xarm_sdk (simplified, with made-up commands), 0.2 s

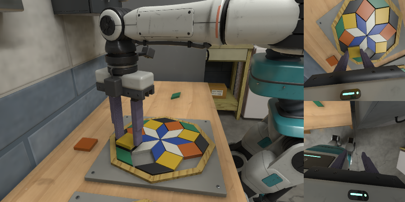R 180 -180 280, 0 0 -100, 0 -100 0, 60. L 418 522 45, 0 0 -100, -99 14 0, 45. Base. Camera 198 865 310, 38 -84 -39, -92 -40 -2
right.set_servo_cartesian([179.6, -180.1, 280.3, -180.0, 0.0, 0.0])
right.set_gripper_position(399)
left.set_servo_cartesian([417.7, 522.4, 44.7, -180.0, 0.1, -98.1])
left.set_gripper_position(302)
base.move(0.0, 0.0, 0.0)

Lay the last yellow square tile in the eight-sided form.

right.set_servo_cartesian([179.6, -180.2, 280.3, -180.0, 0.0, 0.0])
left.set_servo_cartesian([417.7, 522.4, 40.7, -179.9, 0.1, -98.0])
left.set_gripper_position(283)
base.move(0.0, 0.1, 0.0)
